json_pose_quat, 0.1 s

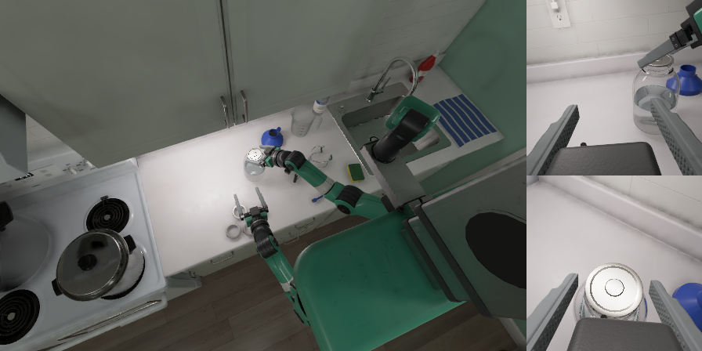R 563 137 212, 65 39 -64, 52 -86 0, 80. L 391 239 234, 95 -2 -31, -2 -100 -1, 80. Base. Camera 61 333 1181, 37 -18 -91, -36 -93 4
{"right": {"position": [0.563, 0.137, 0.212], "rotation": [0.112, -0.874, -0.243, -0.406], "gripper": 0.080}, "left": {"position": [0.391, 0.239, 0.234], "rotation": [0.004, 0.810, -0.013, 0.586], "gripper": 0.080}, "base": [0.000, 0.000, 0.000]}

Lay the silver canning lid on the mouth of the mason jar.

{"right": {"position": [0.562, 0.136, 0.213], "rotation": [0.112, -0.872, -0.243, -0.410]}}
